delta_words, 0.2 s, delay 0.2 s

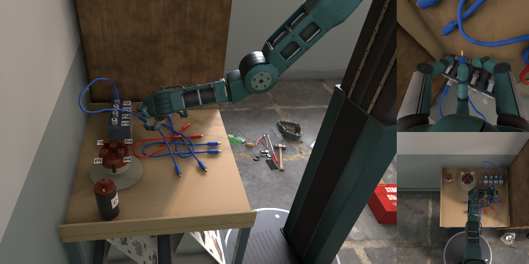R -153 648 902, -53 74 41, -51 11 -86, 33, tips 0 -31 156, 26 15 153, 12 -7 130. Base. Camera 705, 3 62 79, 100 -5 0

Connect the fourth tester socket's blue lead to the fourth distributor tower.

R left 3 down 1 close 1t500501500i500500500m500500500
